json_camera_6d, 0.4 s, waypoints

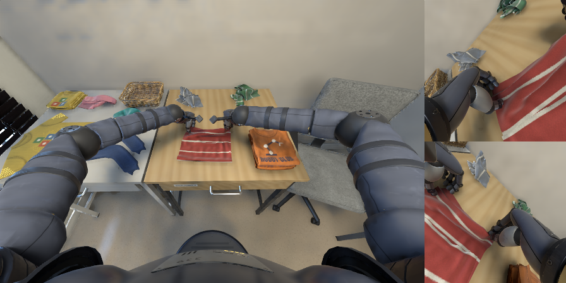R 74 -75 746, -1 53 85, -16 -84 52, 0, tips 13 42 125, 22 50 126, 3 52 126, -12 47 121, -28 49 110. L -117 -72 809, 0 61 79, -23 77 -59, 32, tips 15 -24 124, 22 -72 125, 4 -71 125, -13 -69 122, -28 -71 109. Base. Head 0 52. Camera 1408, 0 -62 -79
{"right": {"position": [0.074, -0.075, 0.746], "rotation": [-0.987, 0.127, -0.095, -0.158, -0.837, 0.524], "gripper": 0.000, "thumb": [0.013, 0.042, 0.125], "index": [0.022, 0.050, 0.126], "middle": [0.003, 0.052, 0.126], "ring": [-0.012, 0.047, 0.121], "little": [-0.028, 0.049, 0.110]}, "left": {"position": [-0.117, -0.072, 0.809], "rotation": [0.974, 0.179, -0.141, -0.228, 0.771, -0.595], "gripper": 0.032, "thumb": [0.015, -0.024, 0.124], "index": [0.022, -0.072, 0.125], "middle": [0.004, -0.071, 0.125], "ring": [-0.013, -0.069, 0.122], "little": [-0.028, -0.071, 0.109]}, "base": [0.000, 0.000, 0.000], "head": [0.001, 0.909]}

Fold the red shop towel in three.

{"right": {"position": [0.074, -0.075, 0.747], "rotation": [-0.987, 0.127, -0.095, -0.158, -0.837, 0.525], "gripper": 0.000, "thumb": [0.020, 0.081, 0.103], "index": [0.018, 0.027, 0.114], "middle": [0.005, 0.040, 0.120], "ring": [-0.012, 0.047, 0.121], "little": [-0.028, 0.049, 0.110]}, "left": {"position": [-0.117, -0.069, 0.813], "rotation": [0.974, 0.179, -0.140, -0.227, 0.770, -0.596], "gripper": 0.000, "thumb": [0.018, -0.058, 0.112], "index": [0.020, -0.053, 0.120], "middle": [0.004, -0.061, 0.122], "ring": [-0.013, -0.065, 0.122], "little": [-0.028, -0.068, 0.109]}, "base": [0.000, 0.000, 0.000], "head": [-0.001, 0.908]}
